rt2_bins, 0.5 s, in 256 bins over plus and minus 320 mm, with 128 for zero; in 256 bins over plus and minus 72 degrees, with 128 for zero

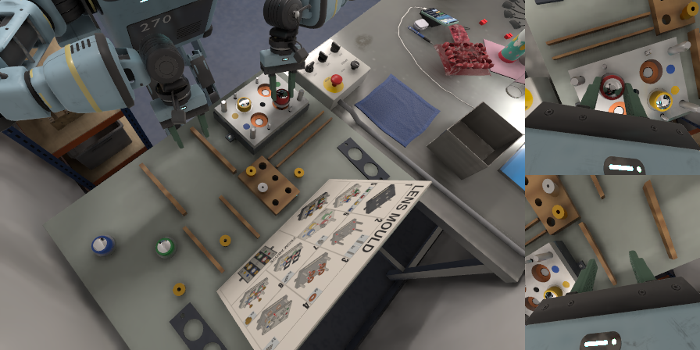R 470 -136 112, 28 -2 -96, -8 -100 0, 58. L 461 151 86, 39 -14 -91, -33 -94 0, 40. Base. Camera 839 -220 712, -29 27 -92, 56 83 6

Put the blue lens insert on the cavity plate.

0 144 76 124 129 139 128 121 128 128 128 128 128 128 187 128 128 128
